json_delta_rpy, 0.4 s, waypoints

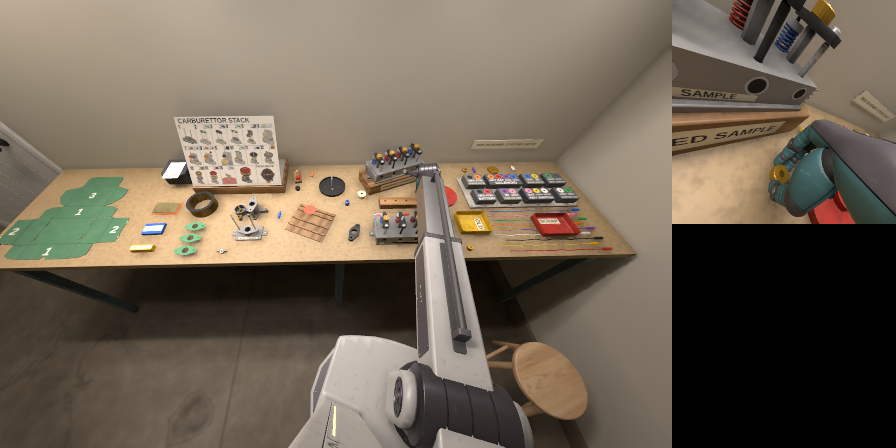R 903 75 866, 0 1 -100, 98 -22 0, 18, tips 15 30 122, 24 62 123, 6 64 123, -8 30 74, -17 31 65. Base. Camera 23 196 1679, 54 19 -82, 34 -94 0

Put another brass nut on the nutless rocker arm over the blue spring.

{"arm": {"position": {"x": 0.0, "y": -0.4, "z": 20.1}, "rotation": {"roll": -0.1, "pitch": 0.0, "yaw": 2.5}, "grip": 0.03, "thumb": {"thumb_x": 0.9, "thumb_y": 9.1, "thumb_z": -2.6}, "index": {"index_x": -1.0, "index_y": -6.1, "index_z": -1.0}, "middle": {"middle_x": -0.1, "middle_y": -4.6, "middle_z": -1.6}, "ring": {"ring_x": 0.1, "ring_y": -1.3, "ring_z": -5.1}, "little": {"little_x": 1.1, "little_y": -0.4, "little_z": -5.4}}, "base": {"forward": 0.0, "left": 0.1, "turn_left": 0.0}}
